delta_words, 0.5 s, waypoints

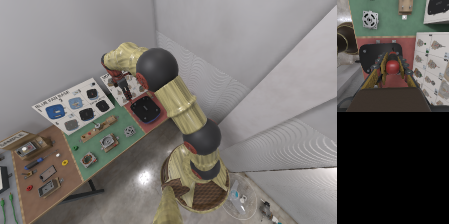R -295 649 509, 0 100 0, -68 0 74, 28. Camera 1704, 0 87 50, 100 0 0

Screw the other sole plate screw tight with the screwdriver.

R right 2 ccw 39 close 28
